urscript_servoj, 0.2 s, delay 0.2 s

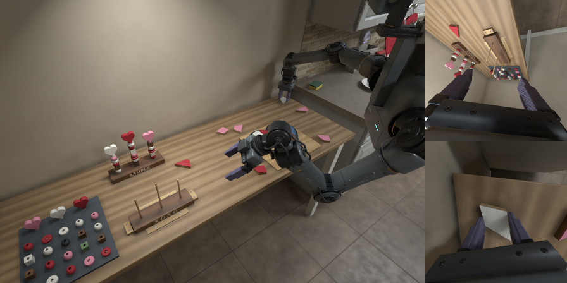R joints 82 68 -112 52 -65 15 11, 418 -690 27, 0 -1 -100, -91 40 0, 48. L joints 28 -5 18 121 -24 -103 21, 578 332 298, 70 11 -71, -27 95 -12, 94. Torso joints 550. Base. Camera 455 922 903, 23 -74 -64, -96 -29 -1
servoj([1.4275, 1.1952, -1.9462, 0.8992, -1.1285, 0.2567, 0.1899]) # right
rq_move(124) # right
servoj([0.4897, -0.0815, 0.3153, 2.1062, -0.4219, -1.7945, 0.3679]) # left
rq_move(0) # left
set_torso([0.550])
set_base([0.000, 0.000, 0.0000])

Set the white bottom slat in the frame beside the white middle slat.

servoj([1.4385, 1.2005, -1.9449, 0.9054, -1.1390, 0.2510, 0.1868]) # right
rq_move(151) # right
